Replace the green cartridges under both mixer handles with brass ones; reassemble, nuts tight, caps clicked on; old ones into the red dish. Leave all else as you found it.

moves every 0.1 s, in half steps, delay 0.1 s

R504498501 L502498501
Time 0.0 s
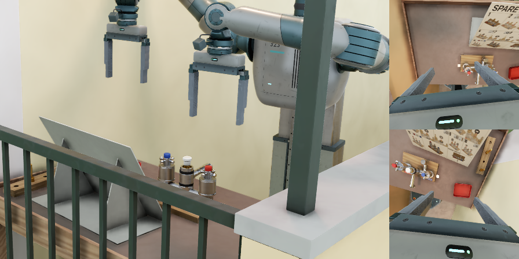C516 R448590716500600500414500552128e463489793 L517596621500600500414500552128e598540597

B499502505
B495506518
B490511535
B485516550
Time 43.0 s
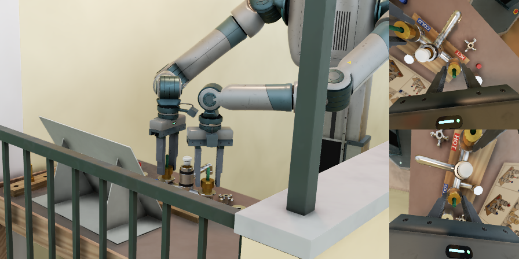C516 R484656684500600500443500418048e485598768 L516656657500600500599500513048e600577649

R502498501501522502500 L502498501500640500500
R502498501500500500500 L502496501500640500500
R502498501500456500500 L502496501501642502500
R502496501500410500500 L504498501502642499500
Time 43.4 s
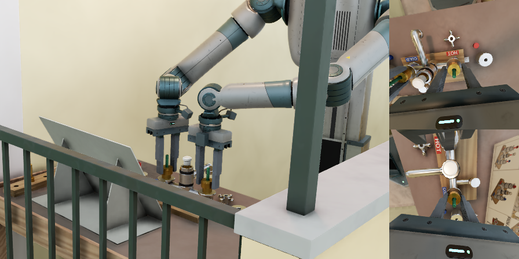C516 R484656684500600500419500442039e488600768 L516656657500600499569499428048e599573647

R502496501501376502500 L502498501502642499500
R502496501501362502500 L502498501500640500500
R502496501501360502500 L502496501501640502500
R502496501501360502500 L504496501500640500500
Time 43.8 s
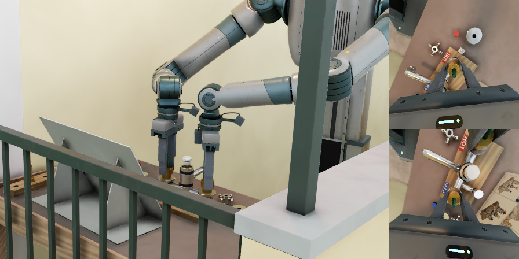C516 R484656684500600500457500409039e482594769 L516656657500600500503500400048e598569646

R502496501501360502500 L504496501500640500500
R502496501501358502500 L502498501500642500500
R502496501500358500500 L502498501500642500500
R502496501500358500500 L502498501500642500500
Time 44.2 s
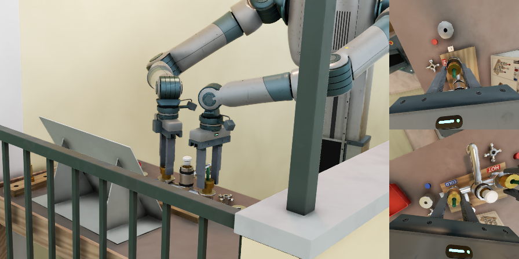C516 R484656684501600500548500412039e477587768 L516656657500600500421500439048e598566644

R502496501500360500500 L502496501500640500500
R502498501500360500500 L502496499500640500500
R502498501500360500500 L502498501500640500500e493498506
R502498501500358500500 L504498501500640500500
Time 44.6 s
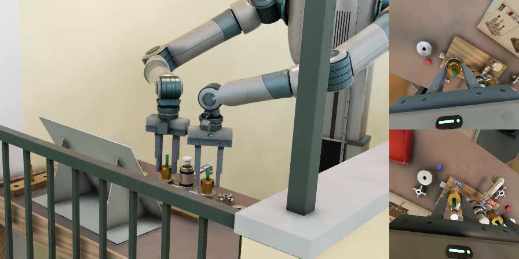C516 R484656684500600500594500466039e474581768 L516656657500600500400500507048e597563644

R502498501500358500500 L504498501500640500500
R502498501500358500500 L504498499500634500500
R502498501500360500500 L502498501500600500500
R502498501500360500500 L502498501500558500478
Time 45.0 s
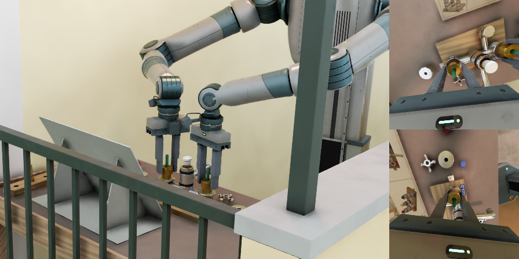C516 R484656684500600500588500547039e471576766 L516656657500600500438500578048e596562644

R502498501500360500500 L502496501500524500500
R502498501500358500500 L502496501500500500500
R502498501500358500500 L502496501500454500500
R502498501500358500500 L502496501500408500500
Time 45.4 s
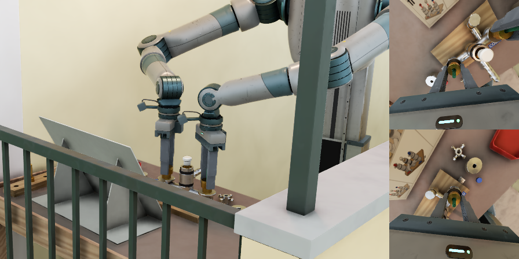C516 R485656684500600500514500599039e469571766 L516656657500600500468500595039e596561644

R502498501500360500500 L502496501500376500500
R502498501500360500500 L502496501500364500500
R502498501500360500500 L502496501500360500500
R502498501500366500500 L502496501500358500500
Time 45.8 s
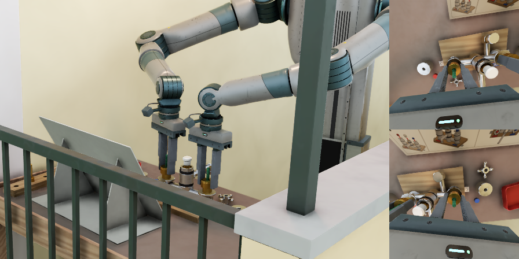C516 R485655684500600500445500583039e467567765 L516656657500600500426500567039e596562644

R502498501500400500500 L502496501500358500500
R502498501500442500500 L502496501500366500500
R502498501500476500500 L502496501500406500500
L502496501500450500500
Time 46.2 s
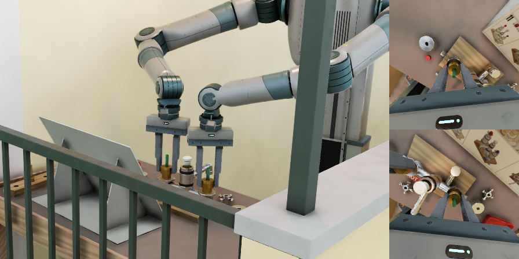C516 R484655684500600500404500527039e466565764 L516656657500600500400500490039e597564644

hold
hold
hold
hold
